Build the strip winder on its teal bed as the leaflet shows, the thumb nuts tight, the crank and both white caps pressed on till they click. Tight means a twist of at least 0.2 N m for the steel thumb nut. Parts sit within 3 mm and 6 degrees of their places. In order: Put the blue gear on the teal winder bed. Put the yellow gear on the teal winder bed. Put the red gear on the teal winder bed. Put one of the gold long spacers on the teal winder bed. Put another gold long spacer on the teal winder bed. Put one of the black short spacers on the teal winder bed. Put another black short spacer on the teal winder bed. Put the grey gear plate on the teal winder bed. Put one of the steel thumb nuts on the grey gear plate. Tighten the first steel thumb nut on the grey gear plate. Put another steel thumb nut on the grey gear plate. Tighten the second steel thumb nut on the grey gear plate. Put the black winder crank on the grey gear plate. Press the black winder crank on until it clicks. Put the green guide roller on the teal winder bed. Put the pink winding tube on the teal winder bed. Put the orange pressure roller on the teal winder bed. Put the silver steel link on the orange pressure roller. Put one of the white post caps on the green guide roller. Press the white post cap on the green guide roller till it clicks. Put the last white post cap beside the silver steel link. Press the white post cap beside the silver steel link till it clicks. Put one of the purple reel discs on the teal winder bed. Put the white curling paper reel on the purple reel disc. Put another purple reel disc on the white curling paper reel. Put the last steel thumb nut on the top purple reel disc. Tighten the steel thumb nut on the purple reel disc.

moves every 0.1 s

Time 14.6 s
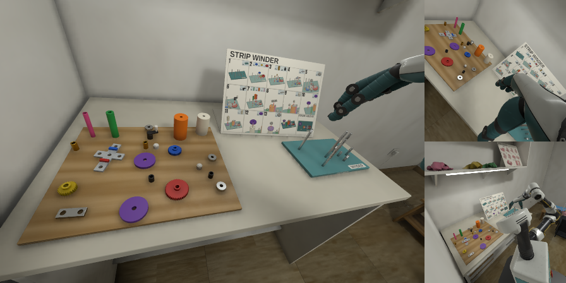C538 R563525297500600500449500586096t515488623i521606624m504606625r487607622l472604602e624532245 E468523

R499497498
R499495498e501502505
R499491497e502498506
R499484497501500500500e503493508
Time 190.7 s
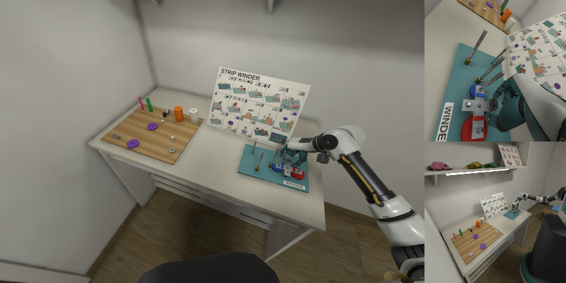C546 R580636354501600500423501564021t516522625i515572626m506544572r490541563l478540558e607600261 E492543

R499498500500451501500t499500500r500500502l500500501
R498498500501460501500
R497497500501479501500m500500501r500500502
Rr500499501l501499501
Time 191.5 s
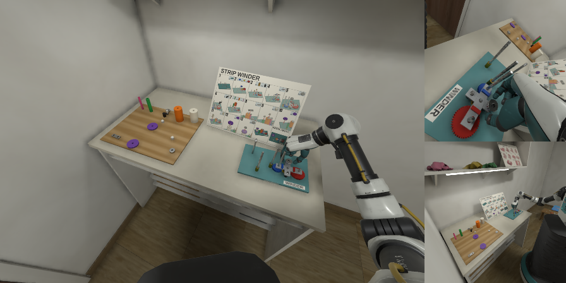C546 R579636354500600501403500525017t515525625i515569626m506544574r490540566l479539559e599603273 E492543

Ri500493500
Rt500505500i500493500
Rt500500499i500493500
Rt500504498i500494498
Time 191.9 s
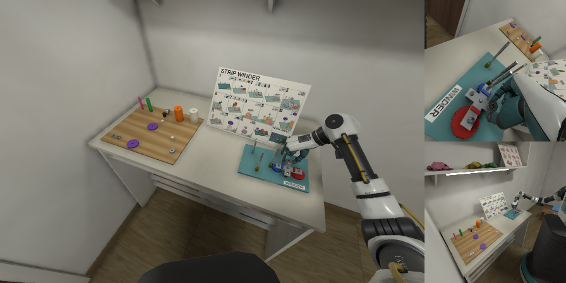C546 R579636354500600501403500525012t515527625i515564627m506544574r490540566l479539559e599603273 E492543

Rt501511497i502489496m500500498r500501498l500501498
Rt502518495i503483494m500500497r500500497l501500497
R500499499500511500500t502518495i503483494
R500499499499531499500m500500497r500500497l501500498
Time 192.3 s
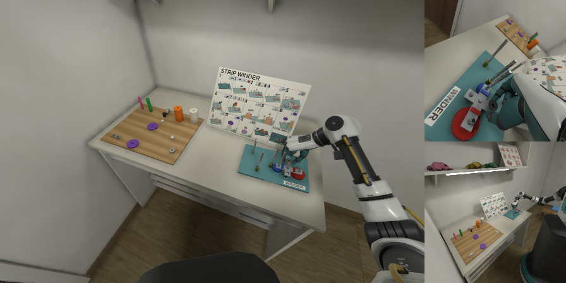C546 R579636354500600500406500535010t515529624i516564626m506544571r490540563l479539557e600603271 E492543

R501499498499544499500m500500497r500500497l500500498
R500499498500547500500m500500497l500500498
R500499499501546500500i503482494m500500497r500500497l500500498
R499499499501546500500
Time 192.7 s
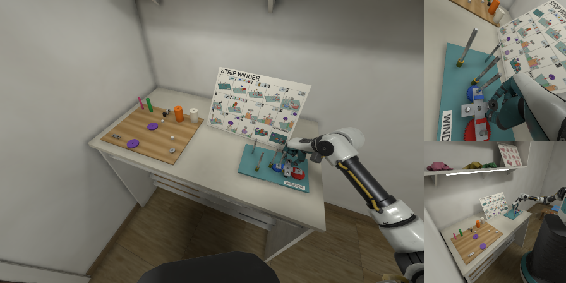C546 R580636354500600499448501585010t515530624i516564626m506544568r491540560l479539554e608600258 E492543

R499499499500547500500m500500497r500500497l500501498
R499499499500548500500
R499499499500550499500m500500497r499501498l500501498
R499499499500552499500
